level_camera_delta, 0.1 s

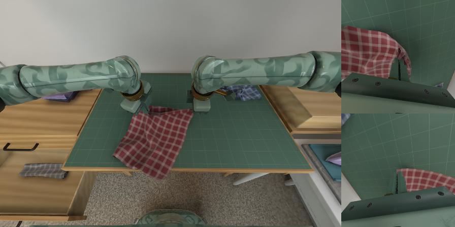R 98 390 331, 0 97 25, 0 25 -97, 2. L -100 392 328, 11 97 22, 43 -25 87, 2. Base. Head 0 52. Camera 1280, 0 78 62, 100 0 0

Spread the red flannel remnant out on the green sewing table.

R500519535501500501501 L500518535501498499498 B500500500 E500500
